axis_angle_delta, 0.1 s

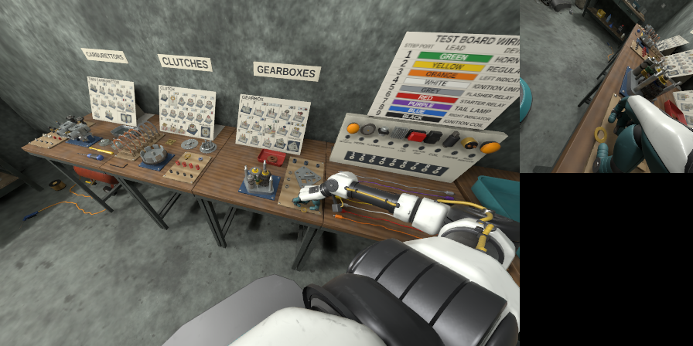R 338 -421 23, 0 -1 -100, 71 71 0, 23, tips 16 20 107, 17 73 108, 6 43 74, -10 40 66, -21 39 59. Base. Head -29 46. Camera 62 -45 688, 61 -33 -72, -48 -88 0

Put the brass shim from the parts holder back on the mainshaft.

position: 0.0 0.0 -1.3; gripper: 2.3; thumb: 0.1 0.0 0.0; index: 0.0 0.0 0.0; middle: 0.0 0.0 0.0; ring: 0.0 0.0 0.0; little: 0.0 0.0 0.1
base: 0.0 0.0 0.0
